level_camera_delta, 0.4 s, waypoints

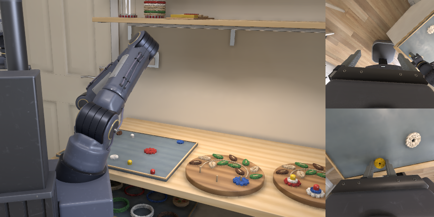R -292 558 1215, 0 100 0, 84 0 -54, 33. L -593 291 1270, 0 100 0, 97 0 23, 110. Base. Camera 582, 0 28 96, 100 -2 0

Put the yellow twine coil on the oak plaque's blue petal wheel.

R532447489500504500493 L500500500500500500500 B500500500
